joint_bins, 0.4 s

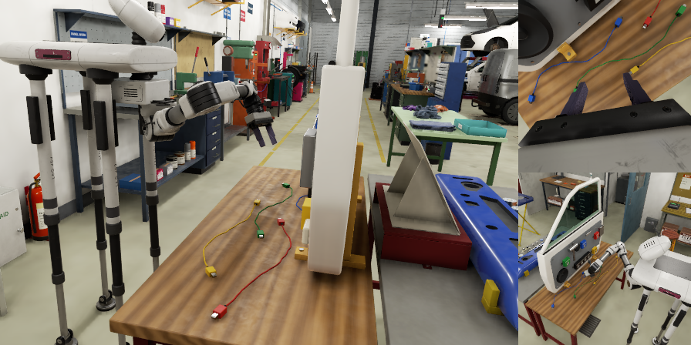R joints 46 112 -74 129 -92 100 111, 651 91 220, 46 -25 -85, -45 -89 1, 65. Torso joints 501. Base. Camera 911 -1401 546, -18 94 -28, 98 20 4

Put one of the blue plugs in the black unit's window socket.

119 124 80 116 88 133 169 141 128 128 128 128
